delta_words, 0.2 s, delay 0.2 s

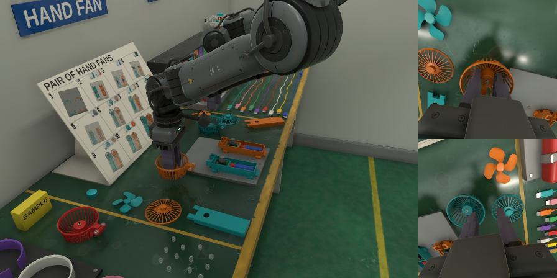R 10 443 1011, 0 100 -1, 43 0 90, 36. L -102 472 684, 0 100 0, 28 0 96, 25. Base. Camera 524, -1 50 87, 100 2 0

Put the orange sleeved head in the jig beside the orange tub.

R right 0 L right 39 up 12 away 80 cw 2 close 5 B500500500
